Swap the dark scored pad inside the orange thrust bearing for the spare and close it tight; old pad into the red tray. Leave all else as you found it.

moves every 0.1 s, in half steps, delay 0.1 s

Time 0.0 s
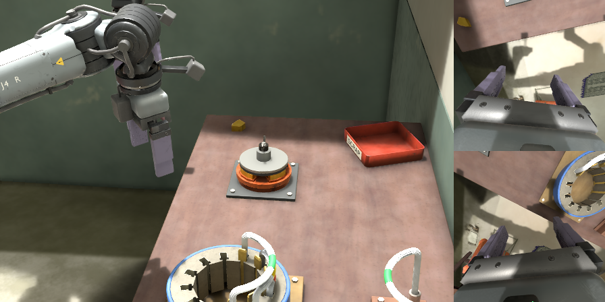C530 R465626467502600508548506413094e393582418 L450629553508600496449501414094e399535609

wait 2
Re487504503
hold
Re481504505
R501498502502500499500
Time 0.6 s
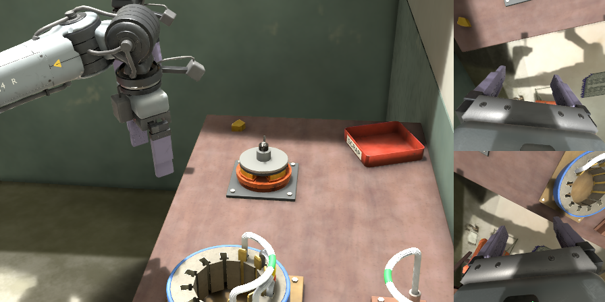C530 R465626467502600507548506413094e390583418 L450629553508600496449501414094e399535609

R501500502503500495500
R504500502505500488500
R504500502509500480500
R505500503511502473500
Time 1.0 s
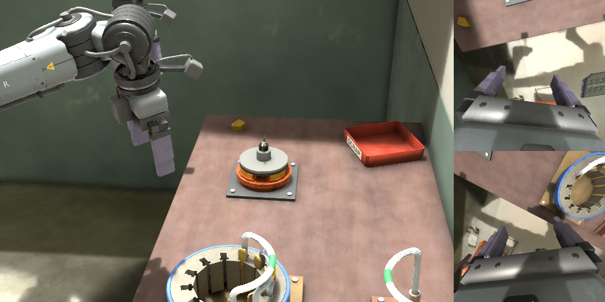C530 R465626467509599511549505413094e384584419 L450629553508600496449501414094e399535609

R505498503513502471500
R508498504511500473500e427506521
R508498504511500473500
R506496501511502473500
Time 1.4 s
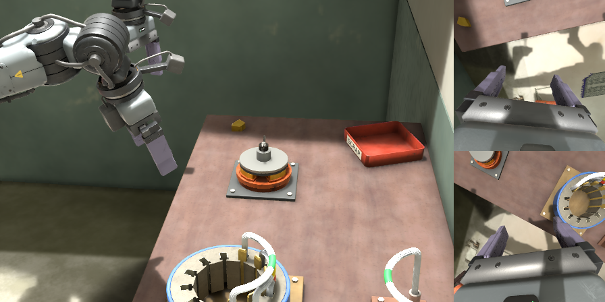C530 R467625468529594520549503413094e368585424 L450629553508600496449501414094e399535609

R504496502509502477500
R503498500506500485500e461494519
R503500500502500493500
hold
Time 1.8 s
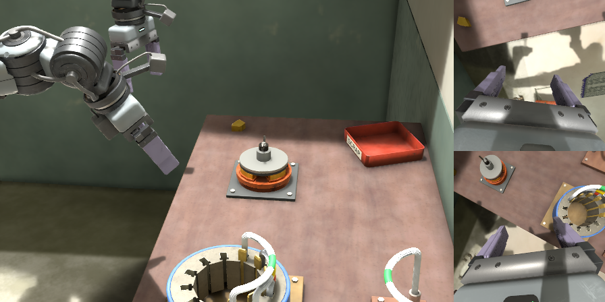C530 R468625468543587525549501413094e359584429 L450629553508600496449501414094e399535609

hold
hold
hold
Re501502486
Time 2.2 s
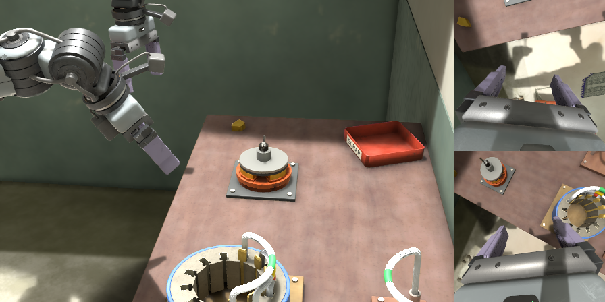C530 R468625468543587525548501413094e359584429 L450629553508600496449501414094e399535609

Re504504473
Re504506473
hold
hold
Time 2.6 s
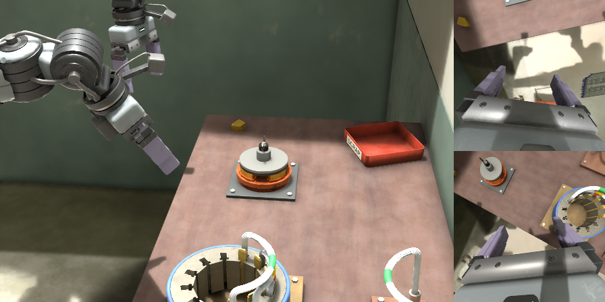C530 R468625468543587525548501413094e360585424 L450629553508600496449501414094e399535609

hold
hold
B501501500
B508506500
B519515500
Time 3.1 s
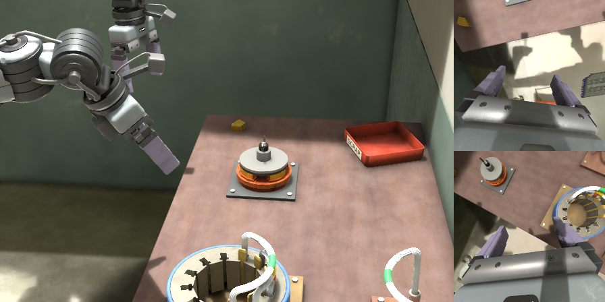C530 R468625468543587525548501413094e361585425 L450629553508600496449501414094e400535610

B530524500
B537529500
B536528500
R500500500500500500500 B528522500
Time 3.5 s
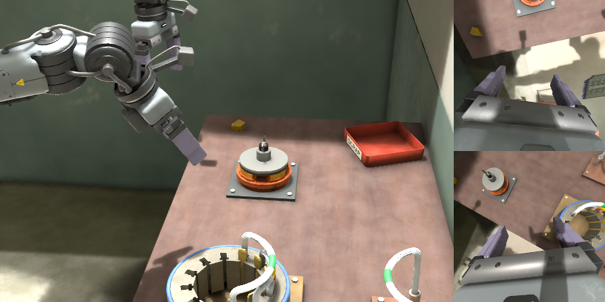C530 R483625477543587525548501413094e378585434 L466629562508600496449501414094e417535619

B515512500
hold
hold
hold
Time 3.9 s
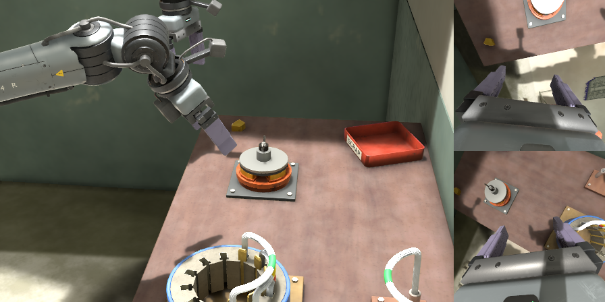C530 R490625481543587525548501413094e382585437 L472629566508600496449501414094e421535621

hold
hold
hold
L507500496500506497476
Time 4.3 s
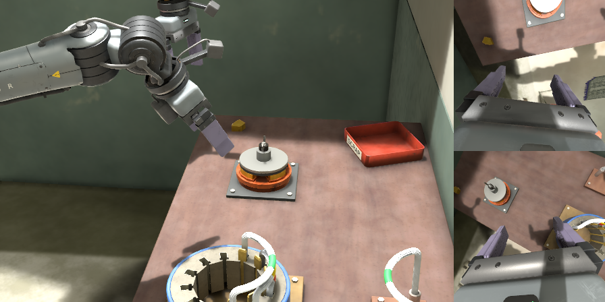C530 R489625481543587525548501413094e382585437 L472629565508600496449501414094e421535621

L515500490502512496500
L530500480504522492500
L545500473506534485500
L557502466508542481500
